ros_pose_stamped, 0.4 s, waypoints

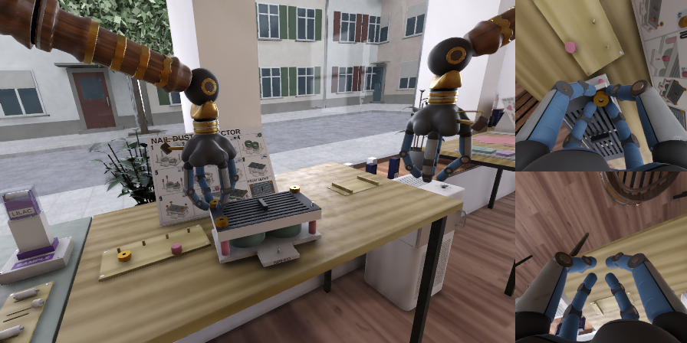R 314 -477 147, 0 0 -100, 94 33 0, 30, tips 0 -25 178, 25 0 179, 0 25 178, -25 0 179. L 579 32 113, 1 1 -100, 99 17 1, 34, tips 0 27 178, 27 0 179, 0 -27 179, -27 0 179. Base. Camera 8 219 378, 83 -47 -31, -51 -86 -6
right_pose: {position: {x: 0.3136, y: -0.4770, z: 0.1468}, orientation: {x: -0.577, y: -0.816, z: 0.000, w: 0.000}}
right_gripper: {position: 0.0303}
right_thumb: {thumb_x: 0.0000, thumb_y: -0.0252, thumb_z: 0.1785}
right_index: {index_x: 0.0250, index_y: 0.0003, index_z: 0.1788}
right_middle: {middle_x: 0.0003, middle_y: 0.0247, middle_z: 0.1784}
right_ring: {ring_x: -0.0250, ring_y: -0.0004, ring_z: 0.1786}
left_pose: {position: {x: 0.5790, y: 0.0319, z: 0.1131}, orientation: {x: 0.646, y: 0.763, z: 0.005, w: 0.000}}
left_gripper: {position: 0.0337}
left_thumb: {thumb_x: 0.0000, thumb_y: 0.0267, thumb_z: 0.1785}
left_index: {index_x: 0.0268, index_y: 0.0000, index_z: 0.1786}
left_middle: {middle_x: 0.0003, middle_y: -0.0267, middle_z: 0.1790}
left_ring: {ring_x: -0.0270, ring_y: -0.0001, ring_z: 0.1786}
base: {forward: 0.0000, left: 0.0000, turn_left: 0.000}

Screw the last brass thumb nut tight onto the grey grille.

right_pose: {position: {x: 0.3136, y: -0.4769, z: 0.1470}, orientation: {x: -0.578, y: -0.816, z: -0.001, w: 0.002}}
right_gripper: {position: 0.0307}
right_thumb: {thumb_x: 0.0000, thumb_y: -0.0253, thumb_z: 0.1785}
right_index: {index_x: 0.0254, index_y: 0.0002, index_z: 0.1790}
right_middle: {middle_x: 0.0008, middle_y: 0.0244, middle_z: 0.1784}
right_ring: {ring_x: -0.0253, ring_y: -0.0003, ring_z: 0.1788}
left_pose: {position: {x: 0.5826, y: 0.0659, z: 0.1392}, orientation: {x: 0.591, y: 0.807, z: 0.003, w: 0.001}}
left_gripper: {position: 0.0401}
left_thumb: {thumb_x: 0.0000, thumb_y: 0.0297, thumb_z: 0.1785}
left_index: {index_x: 0.0299, index_y: 0.0000, index_z: 0.1786}
left_middle: {middle_x: -0.0007, middle_y: -0.0297, middle_z: 0.1790}
left_ring: {ring_x: -0.0300, ring_y: -0.0001, ring_z: 0.1786}
base: {forward: 0.0001, left: 0.0000, turn_left: 0.000}
